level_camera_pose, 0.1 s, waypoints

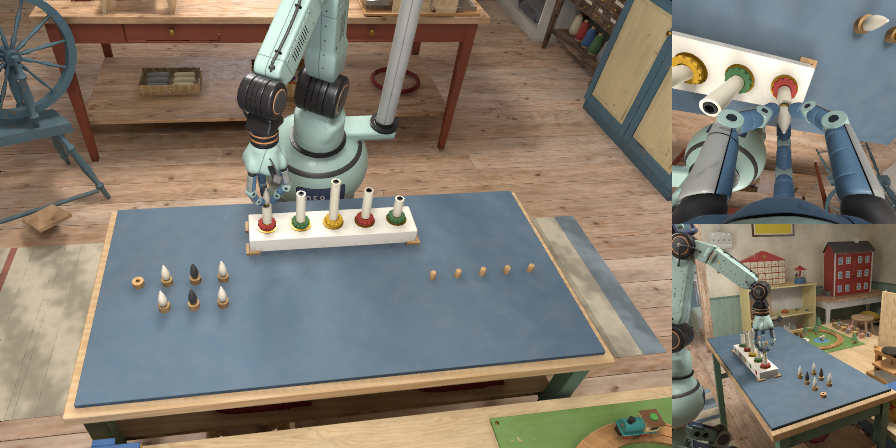R -108 770 886, 0 100 0, -99 0 16, 13, tips 0 -14 146, 12 7 147, -13 7 146. Base. Camera 913, 4 69 72, 100 -6 0
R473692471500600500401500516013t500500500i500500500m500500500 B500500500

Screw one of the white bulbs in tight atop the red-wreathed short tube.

R473692471500600500409500542000t500509496i487492493m511493494
